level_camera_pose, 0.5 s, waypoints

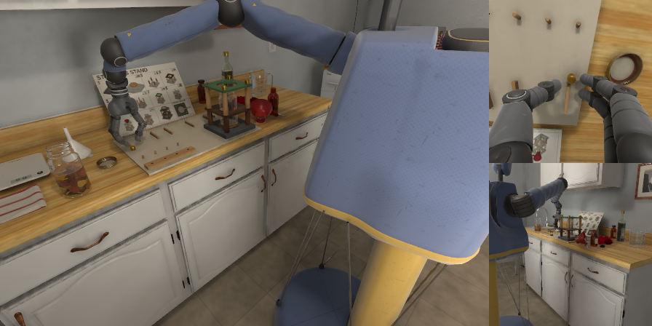R -481 454 961, -2 100 -2, -70 -3 -71, 30, tips 0 -27 177, 15 26 178, -15 25 178. Base. Camera 1426, -1 52 86, 100 2 0
R380613490498600498430497429030t500500500i500500500m500500500 B500500500

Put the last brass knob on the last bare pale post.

R380621490498600497430497429030
